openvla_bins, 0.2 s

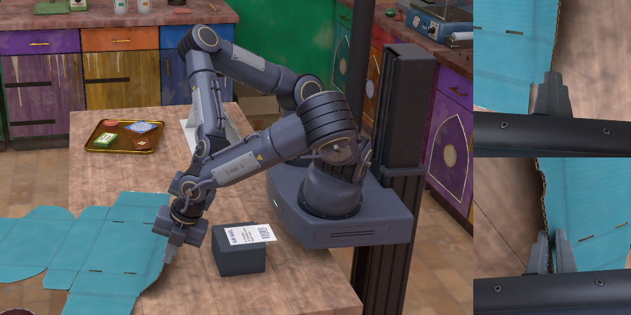R -154 158 1657, -44 78 44, -89 -44 -11, 7. L -154 223 1445, -33 77 54, 94 34 10, 0. Base. Camera 923, 2 -90 -44

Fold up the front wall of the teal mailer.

128 128 128 128 128 128 0 102 119 156 117 140 101 0 128 128 128
